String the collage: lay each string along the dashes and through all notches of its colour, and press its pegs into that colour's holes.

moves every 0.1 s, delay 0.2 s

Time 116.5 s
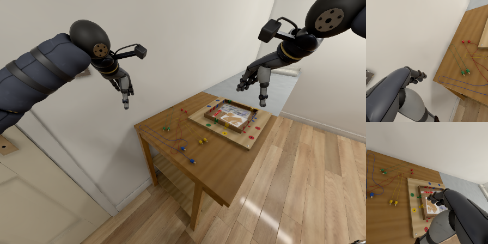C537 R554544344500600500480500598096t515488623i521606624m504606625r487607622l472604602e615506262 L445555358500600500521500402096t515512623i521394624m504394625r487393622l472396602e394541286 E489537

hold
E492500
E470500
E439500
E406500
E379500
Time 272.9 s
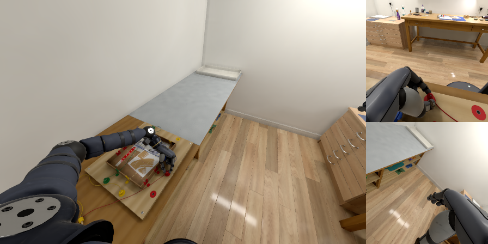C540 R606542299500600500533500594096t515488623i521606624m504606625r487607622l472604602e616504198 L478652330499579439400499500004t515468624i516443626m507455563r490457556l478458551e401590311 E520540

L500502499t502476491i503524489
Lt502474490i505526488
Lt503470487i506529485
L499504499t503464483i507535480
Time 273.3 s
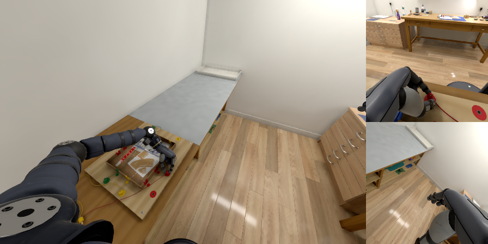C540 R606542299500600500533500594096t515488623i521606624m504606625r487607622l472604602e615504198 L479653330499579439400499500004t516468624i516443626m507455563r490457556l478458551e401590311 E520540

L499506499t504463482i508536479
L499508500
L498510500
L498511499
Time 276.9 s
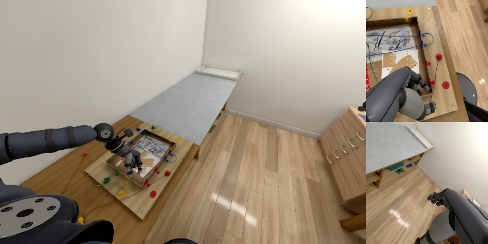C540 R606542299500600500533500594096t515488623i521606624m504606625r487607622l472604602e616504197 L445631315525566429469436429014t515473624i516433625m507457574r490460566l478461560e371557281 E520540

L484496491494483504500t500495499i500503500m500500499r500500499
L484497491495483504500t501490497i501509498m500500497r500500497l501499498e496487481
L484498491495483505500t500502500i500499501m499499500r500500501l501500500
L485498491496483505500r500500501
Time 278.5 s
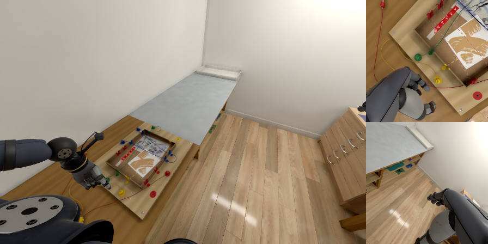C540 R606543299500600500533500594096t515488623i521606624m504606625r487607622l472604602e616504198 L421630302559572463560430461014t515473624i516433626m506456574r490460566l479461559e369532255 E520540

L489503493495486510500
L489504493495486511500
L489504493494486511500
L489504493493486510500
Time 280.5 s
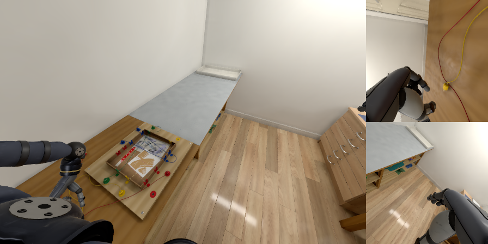C540 R606543299500600500533500594096t515488623i521606624m504606625r487607622l472604602e616505198 L393643286551572453573492567014t515473624i516433626m506456574r490460566l479461559e369545274 E520540

L493512497492496498500
L498504499
hold
hold
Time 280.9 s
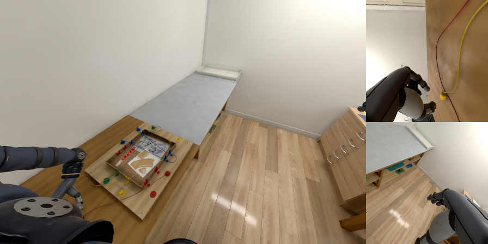C540 R606542299500600500533500594096t515488623i521606624m504606625r487607622l472604602e616505197 L389649283558562447568500574014t515473624i516433626m506456574r490460566l479461559e370555279 E520540

L502509498
L504519496
L506523496500500499500
L505520496t500495500i500505500
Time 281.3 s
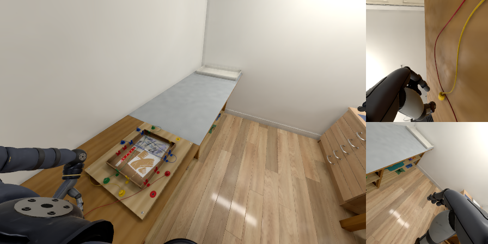C540 R606543299500600500533500594096t515488623i521606624m504606625r487607622l472604602e615504198 L390652283557562447568500573014t515473624i516433626m506456574r490460566l479461559e370557280 E520540

L503512497i500506500
L501504499t500495500i500506500
L500501500t500496500i500507500
Lt500496500i501507500
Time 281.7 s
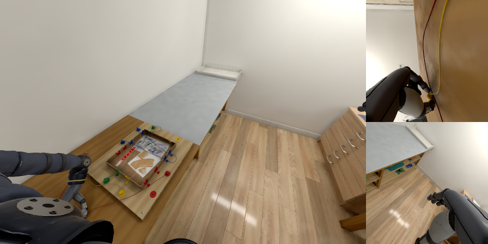C540 R606543299500600500533500594096t515488623i521606624m504606625r487607622l472604602e616504197 L391659281558562447568500573007t515469624i516438626m506456574r490460566l479461559e371562282 E520540

Lt500498500i500505499
Lt501490497i502511496m500500499r500500499l500500499
L501498500t502484495i503517494m500500497r500500497l501500497
L500487500t502479493i504522492
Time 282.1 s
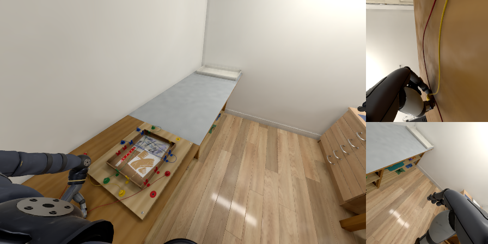C540 R606543299500600500533500594096t515488623i521606624m504606625r487607622l472604602e616504197 L391659281558562447568500573005t515468625i516441626m506456574r490460566l479461559e371562282 E520540

L500473501501500501500t501484495i502516494m500500497r500500497l501499497
L503461504504502503500t501489497i501511496m500500497r500500497
L506453507508505505500i500511496m500500497l500500498
L508452510511506506500t502488497i502512496m500500497r500500497l500500498e496464476
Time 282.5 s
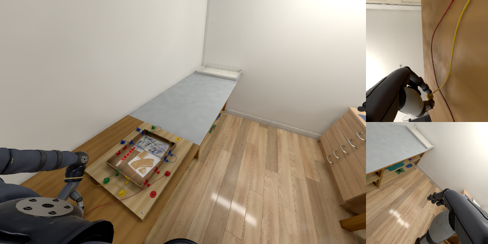C540 R606543299500600500533500594096t515488623i521606624m504606625r487607622l472604602e616504197 L392651282557563447568500573003t514467625i516442626m506456570r490460562l479460556e370557280 E520540

L510455513513507507500t502486496i502514495m500500497l500500498
L510458514514508507500t502484495i503516494m500500497r500499497l500499498
L509459513514508506500t502482494i503518493m500500497l500499498
L509459513515508505500t502480494i503519493m500500497
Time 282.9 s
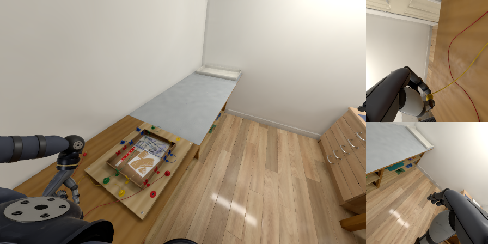C540 R606542299500600500533500594096t515488623i521606624m504606625r487607622l472604602e615504198 L395631287544577455576495565004t514468625i516442626m506456567r490460559l479460553e369542271 E520540

L509460512515509504500t503479493i504521492r500499499l500499499
L508461511515509503500m500499498l500499499
L508461512516509503500i500521491r499499499e506477476
L508461512516509502500t508482494i493519491r499499499e507478476
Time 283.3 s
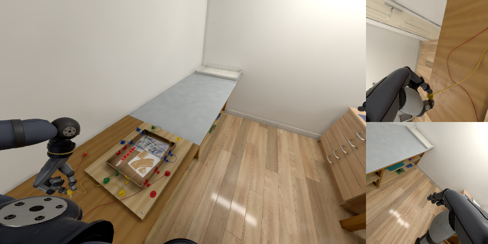C540 R606542299500600500533500594096t515488623i521606624m504606625r487607622l472604602e615504198 L398614293533589469584487552001t512466624i524444626m506456563r490459557l478459552e370531261 E520540

L507462511515509501500t504494498i495504498r500499499e509478475
L507463512515509500500t504498500i497502499r500499499e511478473
L507463512515510500500t507498500
L507463512516510499500t508496499i501504498
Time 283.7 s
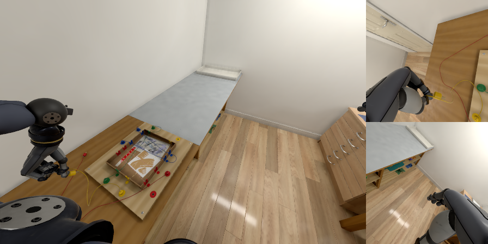C540 R606543299500600500533500594096t515488623i521606624m504606625r487607622l472604602e616504197 L401597299526596488591479536000t509453620i518456622m506455563r490458556l478458551e373522250 E520540

L506464512515510498500t508494498i501506497
L506465511515510498500t507499500i500501500e498511477
L505465512515511497500t507502501i500498501e495517480
L505466512515511497500e496517483
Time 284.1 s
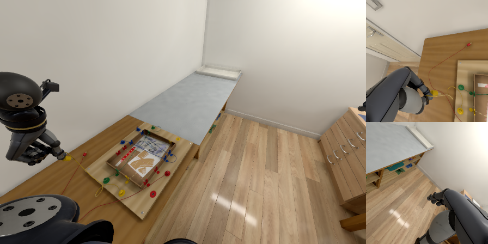C540 R606542299500600500533500594096t515488623i521606624m504606625r487607622l472604602e615504198 L404581305527596506595472516000t509453620i518456621m506455563r490457556l478458551e376518238 E520540

L505466512514511496500t507501501
L506466512514511496500i499498501
L505466513514511495500
L505467513514511495500
